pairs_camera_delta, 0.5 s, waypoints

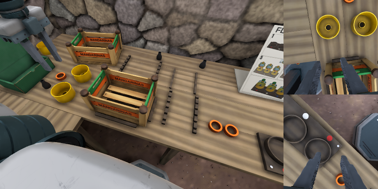R 536 160 308, 0 59 80, -96 23 -17, 46. L -342 -121 467, 0 59 81, 30 -77 56, 46. Base. Head 24 53. Camera 560, 0 -59 -80

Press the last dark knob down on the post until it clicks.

R: position x=+0 y=+0 z=+0 rotation rx=-0.3 ry=-0.4 rz=-0.4 | L: position x=-10 y=+14 z=+3 rotation rx=-0.1 ry=+0.0 rz=+0.6 | base forward=+0 left=+0 turn_left=+0.0
